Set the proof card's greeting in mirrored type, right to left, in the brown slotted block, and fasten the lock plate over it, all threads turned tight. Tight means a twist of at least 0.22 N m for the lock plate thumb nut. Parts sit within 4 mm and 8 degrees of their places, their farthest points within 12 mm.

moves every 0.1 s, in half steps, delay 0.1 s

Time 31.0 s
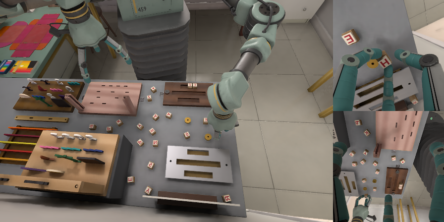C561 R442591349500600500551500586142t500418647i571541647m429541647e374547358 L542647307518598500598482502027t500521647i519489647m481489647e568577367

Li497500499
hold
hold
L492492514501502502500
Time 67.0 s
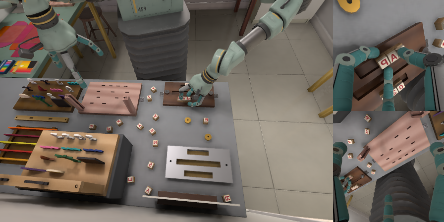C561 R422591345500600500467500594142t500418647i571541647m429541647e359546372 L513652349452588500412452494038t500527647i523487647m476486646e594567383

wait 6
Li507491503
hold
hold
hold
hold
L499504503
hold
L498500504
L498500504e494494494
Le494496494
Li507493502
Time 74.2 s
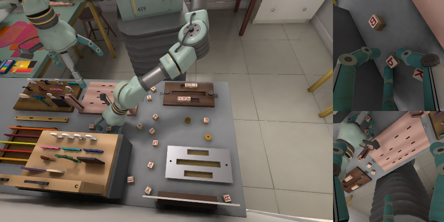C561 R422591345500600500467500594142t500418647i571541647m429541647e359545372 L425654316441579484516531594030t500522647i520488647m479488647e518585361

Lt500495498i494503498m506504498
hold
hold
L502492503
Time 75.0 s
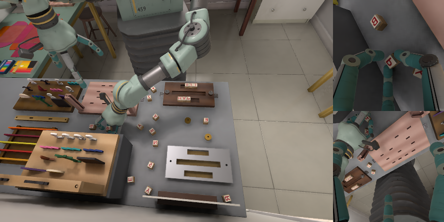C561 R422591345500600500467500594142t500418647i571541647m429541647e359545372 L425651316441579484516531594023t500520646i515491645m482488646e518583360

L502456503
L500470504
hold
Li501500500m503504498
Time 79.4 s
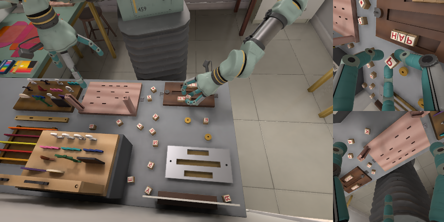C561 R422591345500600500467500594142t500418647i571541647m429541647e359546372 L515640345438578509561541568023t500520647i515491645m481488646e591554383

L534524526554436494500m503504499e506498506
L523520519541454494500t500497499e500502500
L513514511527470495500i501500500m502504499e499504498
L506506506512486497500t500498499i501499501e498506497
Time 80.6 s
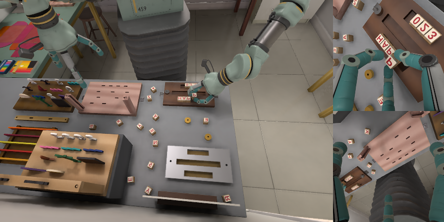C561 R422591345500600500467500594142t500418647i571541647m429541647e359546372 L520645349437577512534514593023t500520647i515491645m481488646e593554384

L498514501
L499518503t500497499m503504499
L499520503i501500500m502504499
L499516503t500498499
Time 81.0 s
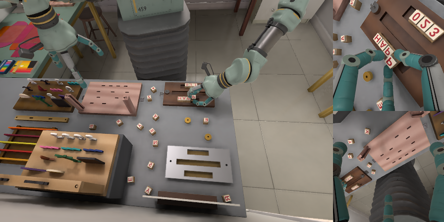C561 R422591345500600500467500594142t500418647i571541647m429541647e359546372 L520649348436576512536516592023t500520647i515492645m481488646e593559383

L501508502i502499501m502503499
L500502500
L501500497498500501500i500499501
L498500501489500502500t500497499i499500500m503503499
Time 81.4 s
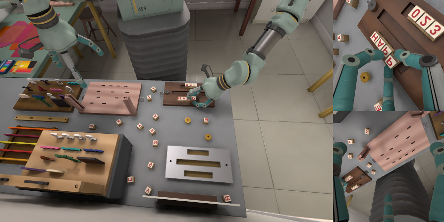C561 R422591345500600500467500594142t500418647i571541647m429541647e359546372 L520651348436576512536516592025t500520647i516491646m481489646e592560383

L497502506482500501500
L497504511476500503500
L495504512476500503500i501500500m502502499
L496502509482500501500t500498499
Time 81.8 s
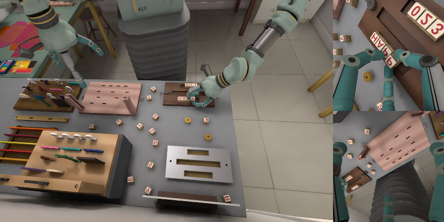C561 R422591346500600500467500594142t500418647i571541647m429541647e359546372 L519651349435576503536527589024t500520647i515491645m481489647e595560385

hold
hold
Lm503503499
Lt500497499i498501499m504504498
hold
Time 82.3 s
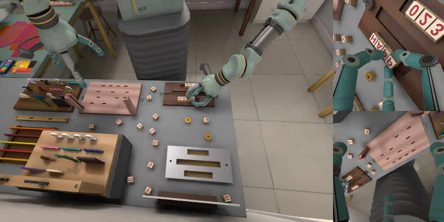C561 R422591345500600500467500594142t500418647i571541647m429541647e359546372 L519652349435576499536532588025t500520646i516491645m481489647e596560386

hold
L498500504m504503498
L497500502
hold
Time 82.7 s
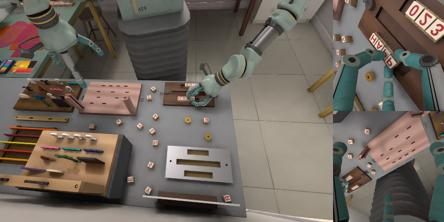C561 R422591345500600500467500594142t500418647i571541647m429541647e359546372 L519652349435576499536532588023t500520646i515492645m481489646e596560386

Lt500496499
hold
Lm503504499
hold
Lt500497499e504512502
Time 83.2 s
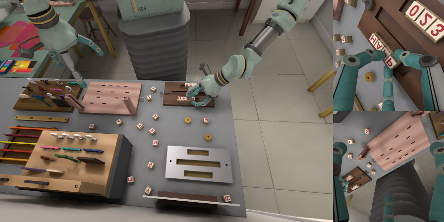C561 R422591345500600500467500594142t500418647i571541647m429541647e359546372 L519652349435576499536532588023t500520646i515492645m481488646e596560386

Lt500498499i501500500e510524508
Li501499501m502503499e519538517
Li502499501e521546520
Re502500496 L499498503i501499501e519548521
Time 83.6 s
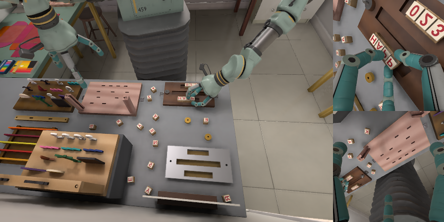C561 R422591345500600500467500594142t500418647i571541647m429541647e359545372 L519652349435576499536532588024t500520646i516491645m481489646e599565389

Lm503503498e518554522
Li499500499e515556521
Lt500497499i499501499m504504498e512558521
Li498501499e509558520
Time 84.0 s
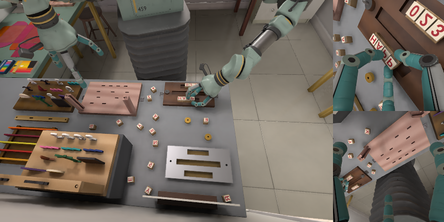C561 R422591345500600500467500594142t500418647i571541647m429541647e359546372 L519652349435576499536532588024t500520646i515491645m481489646e602575393

Le507558519
Le505558520
Le502558520
L498498501e500558519
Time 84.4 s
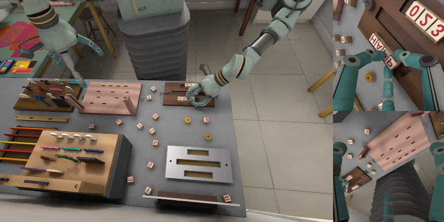C561 R422591345500600500467500594142t500418647i571541647m429541647e359546372 L519652349435576499536532588023t500520646i514492645m481488646e604585398

Le497558518
Le495558519
Le492558518
Le487562517
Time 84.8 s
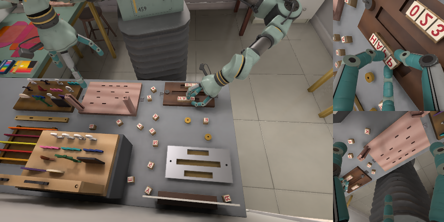C561 R422591345500600500467500594142t500418647i571541647m429541647e359546372 L519652349435576499536532588023t500520646i514492645m481489646e604596401

Le484562516
Le481560516
Le479560515
Le476560514
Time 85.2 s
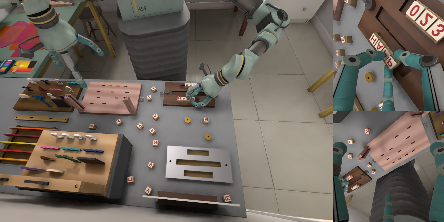C561 R422591345500600500467500594142t500418647i571541647m429541647e359546372 L519652349435576499536532588023t500520646i514492645m481489646e601607405

Le472560512
Le469558511
Le466556509
Le463556508
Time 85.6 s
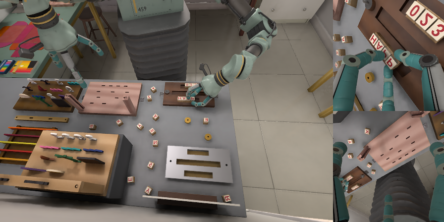C561 R422591345500600500467500594142t500418647i571541647m429541647e359546372 L519652349435576499536532588023t500520646i514492645m481489646e597615407

R489498502 Lt500498499m502502499e466546506
R470498497 Lt500500499m500501500e473532502
R442496492 L497496502t500502500i501499500m499499500
R413496486 L497494502t500503500i503498500m497499500
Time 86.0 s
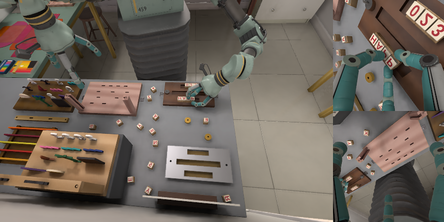C561 R418591345500600501467500594142t500418647i571541647m429541647e356547375 L519652349434576499536532588024t500521646i514492645m481488646e591624409

R409498487 L497488502t500504500i504498500m496498500
R427498490 L498478501t500504500i504498500
R458498495 L496470500t500504500i505497501
R483498498 L492466498499500498500i505497501
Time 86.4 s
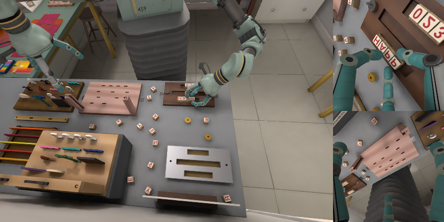C561 R403591342501600501467500594142t500418647i571541647m429541647e349549383 L518649349435576499536532588033t500526646i518489645m477486646e591623408

R496498500 L470468488493510488500i504498501
R501496502 L435474473485524471500i503498501
L404484464479538457500i502499501
L385490463477544449500
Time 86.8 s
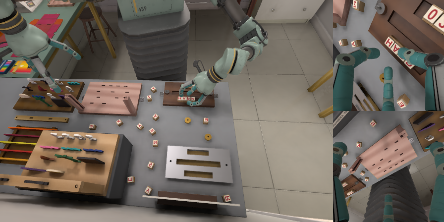C561 R403591342500600500467500594142t500418647i571541647m429541647e348549384 L508645345447585501552532580037t500527646i523487646m477486646e584617393

L379496476480548447500
L376498499485550446500
L381498526489552446500
L389498552492554447500
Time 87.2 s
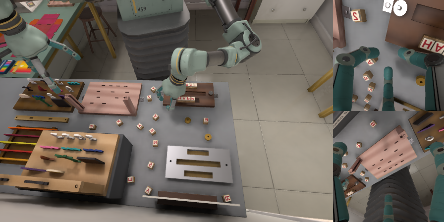C561 R402591342500600501467500594142t500418647i571541647m429541647e348549384 L486645343480598503582516555038t500527646i523487646m477486646e561602370

L402502562497552451500
L417508563501548455500
L440514552502536464500
L468518533504526475500
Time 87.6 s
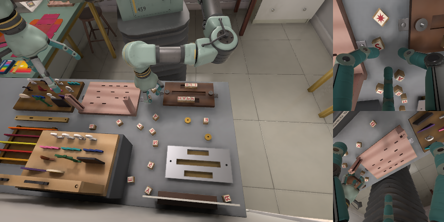C561 R402591342500600500467500594142t500418647i571541647m429541647e349549384 L470647354511599503596489526038t500527646i523487646m477486646e534590361

L490516515504514486500
hold
L502502503500502500500
hold
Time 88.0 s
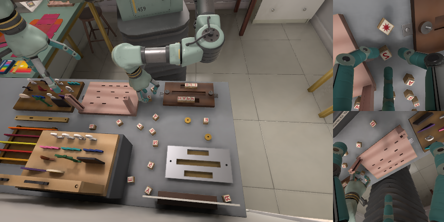C561 R403591342500600500467500594142t500418647i571541647m429541647e349549383 L469650356517598504596482520038t500527646i523487646m477486646e529589360

hold
hold
hold
L506510503
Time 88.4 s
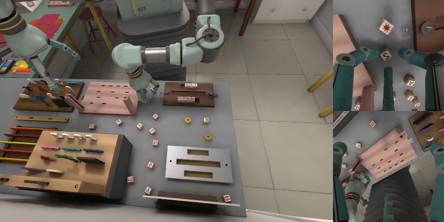C561 R402591342500600500467500594142t500418647i571541647m429541647e349549384 L469650356517598504596483520038t500527646i523487646m477486646e529590361

L509522504
L510528506
L506524503t500497500i497502500m503502500
L504516502
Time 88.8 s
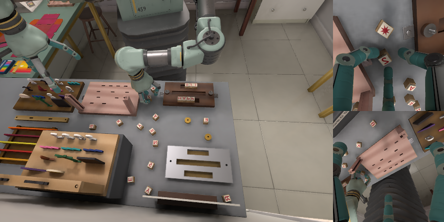C561 R403591342500600500467500594142t500418647i571541647m429541647e349549383 L470654356517599504597483520037t500527646i523487646m477486646e530593361

L501506502t500496500i496502500m503502500
Lt500496500i497502500m504502500
Lt500501500i499500500m501501500
Lt500498499i496503498m505503498
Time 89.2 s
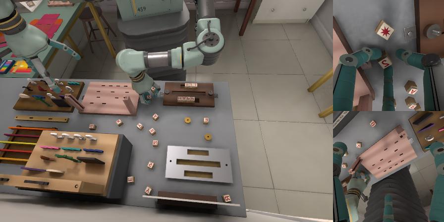C561 R402591342500600500467500594142t500418647i571541647m429541647e349549383 L470655356517599504596483520029t500522646i519489646m481489646e530594362

Lt500498499
L501494502i496502498
L499488503t500498500i496501499
L497476502
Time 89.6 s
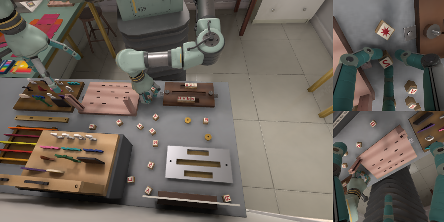C561 R402591342500600500467500594142t500418647i571541647m429541647e349549383 L470655356517599504596483520025t500521645i519491645m482490646e530593361

L494464501
L493456500
L493458500
L497472502
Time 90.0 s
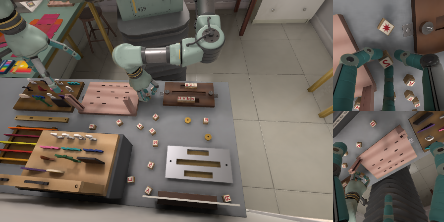C561 R402591342500600500467500594142t500418647i571541647m429541647e349549383 L468648356517599503596483520025t500520645i518491646m482490646e529588360

L499486503
hold
hold
hold
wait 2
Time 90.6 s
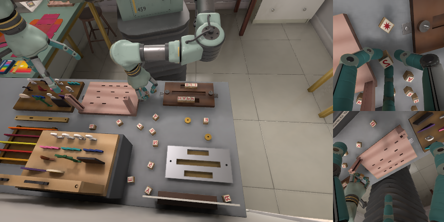C561 R402591342500600500467500594142t500418647i571541647m429541647e349549383 L468647356517599504596483520025t500520645i518491646m482490646e528587360

L504498502
hold
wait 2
L509490504503508501500
L517484506504522502500
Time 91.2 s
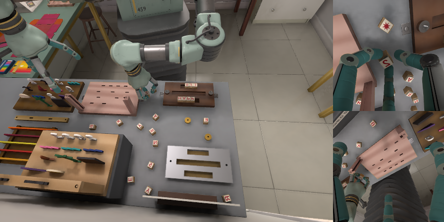C561 R402591342500600500467500594142t500418647i571541647m429541647e349549383 L469647356517598504597483519025t500520645i518491646m482490646e529587360

L529482511509548507500
L539484514513574511500
L547486516517592513500
L549488515515598514500
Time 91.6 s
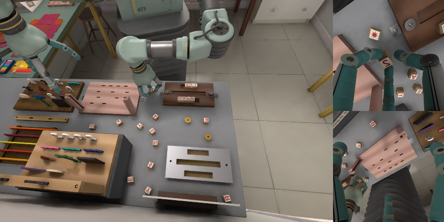C561 R402591342500600500467500594142t500418647i571541647m429541647e349549383 L475644358513599505597489477025t500520645i518491646m482490646e538583360

L547488516514602515500
L548488518514602515500
L548488518512602516500
L550490517511602519500
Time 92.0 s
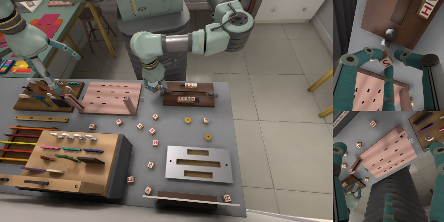C561 R402591342500600500467500594142t500418647i571541647m429541647e349549384 L484642361507600507562502422025t500520645i518491646m482490646e550578361

L550490517508604518500
L550490517507604519500
L550490517505602520500
L550490517505602520500
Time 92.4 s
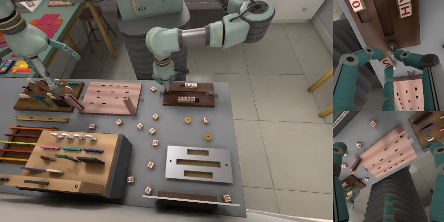C561 R403591342500600500467500594142t500418647i571541647m429541647e349549384 L492641364500599510500510401025t500520645i518491646m482490646e562573364

L548492518501602521500
L548492518499604522500
L548494518497602523500
L548496518497602523500
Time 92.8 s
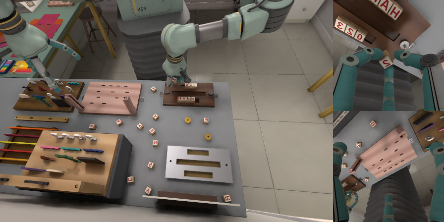C561 R402591342500600500467500594142t500418647i571541647m429541647e348549384 L501640366493599513437506422025t500520645i518491646m482490646e574569369

L546504519495602524500
L538512517494602525500
L523522515493594523500
L508528509493580520500
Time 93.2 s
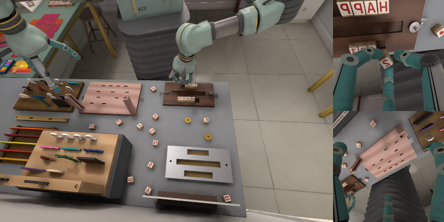C561 R403591342500600500467500594142t500418647i571541647m429541647e348549384 L508642369487598516403491476025t500520645i518491646m482490646e582568374

L501526506493560516500
L501518502494538510500
L501508502496520505500
hold
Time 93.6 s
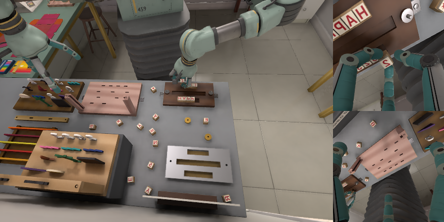C561 R402591342500600500467500594142t500418647i571541647m429541647e348549384 L508646370484597517402483505025t500520645i518491646m482490646e583570375

hold
hold
L502502503503500501500
L502506503
L501510502
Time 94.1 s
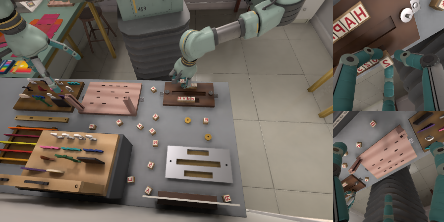C561 R402591342500600500467500594142t500418647i571541647m429541647e348549384 L508646370484597517402483506025t500520645i518491646m482490646e583570375

L501514502
L501516502
L502516503
L505510501
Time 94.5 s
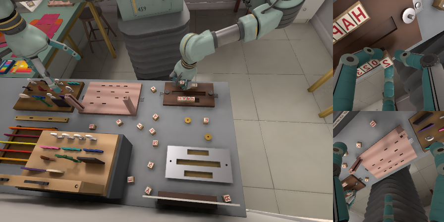C561 R402591342500600500467500594142t500418647i571541647m429541647e348549384 L508649370484597518402483506025t500520645i518491646m482490646e583572375

L508506502
L508502502
hold
L502502503
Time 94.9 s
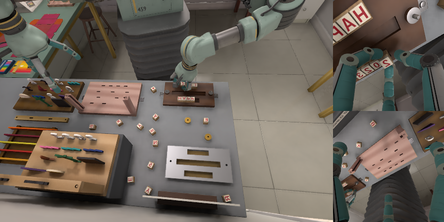C561 R402591342500600500467500594142t500418647i571541647m429541647e348549384 L509651370484597518402483506025t500520645i518491646m482490646e584573375

L501504502
L502504499
L501502497
L500502500491500501500
